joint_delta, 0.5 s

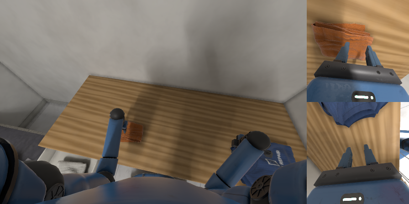R joints 43 -7 125 -1 -106 -116, 320 -446 994, 13 -15 -98, -94 28 -17, 38. L joints 0 -1 101 -7 -99 -8, 433 247 896, 1 13 -99, 11 99 13, 50. Torso joints 796. Base. Head 3 54. Camera 103 4 1712, 58 3 -81, 5 -100 0

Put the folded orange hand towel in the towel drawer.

L333542430492504664500 B500500500 E500500
